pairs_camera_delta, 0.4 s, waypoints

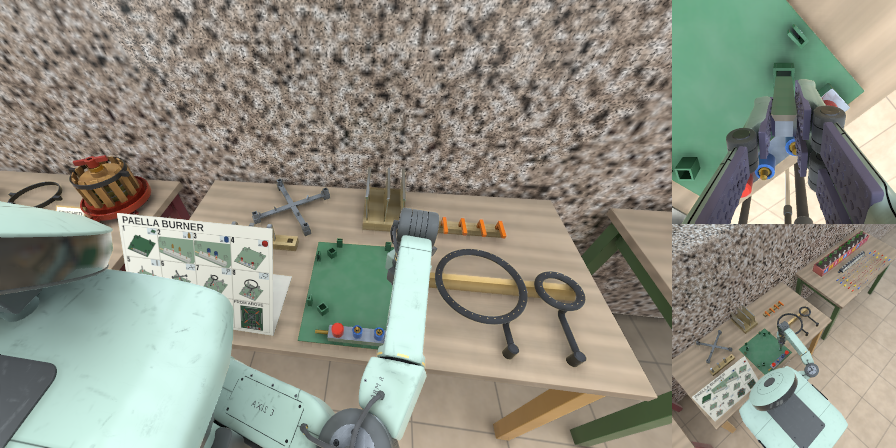R 159 178 741, 3 70 72, 61 56 -56, 15. Base. Camera 785, -3 -70 -72

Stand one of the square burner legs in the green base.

position x=+0 y=+10 z=+10 rotation rx=+0.2 ry=+0.4 rz=-0.8 grip=-15 | base forward=+0 left=+0 turn_left=+0.0
